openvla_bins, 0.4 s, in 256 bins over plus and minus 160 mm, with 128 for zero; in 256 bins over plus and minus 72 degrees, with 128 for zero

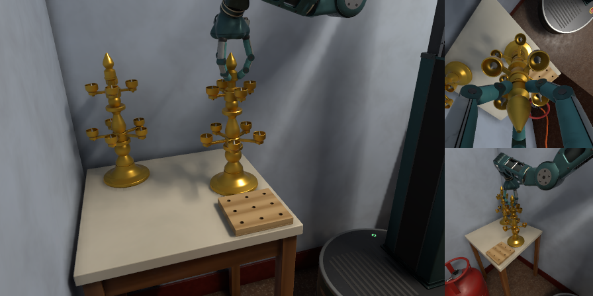R 24 -197 921, 4 91 40, 52 33 -79, 24, tips 0 -20 151, 17 10 152, -18 10 151. Base. Camera 1252, -3 -91 -41

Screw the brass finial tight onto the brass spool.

128 127 128 126 81 108 16 128 130 127 126 127 126 130 127 126 128 128 128
